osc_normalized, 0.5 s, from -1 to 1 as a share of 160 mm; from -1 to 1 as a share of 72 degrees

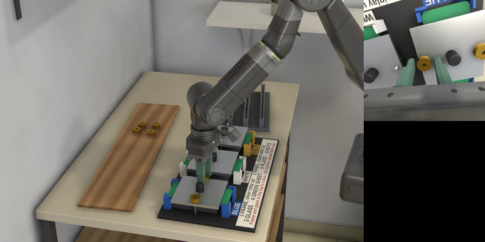R 506 260 66, 0 0 -100, 2 100 0, 34. Base. Camera 17 1526 948, 35 -81 -47, -92 -39 -2

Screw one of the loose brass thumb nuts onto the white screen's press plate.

[0.162, -0.143, 0.188, -0.002, 0.001, 0.187, 0.23, 0.000, 0.000, 0.000]
